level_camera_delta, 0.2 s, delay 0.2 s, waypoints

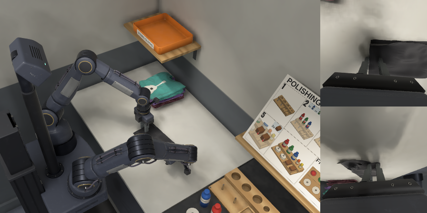R 66 1385 1020, -43 74 51, -77 0 -64, 13. L -43 1391 1198, 2 100 -3, 61 -4 -79, 27. Base. Camera 1404, 2 72 70, 100 -3 0

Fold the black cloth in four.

R500500500500500499500 L504500494499501499487 B500500500
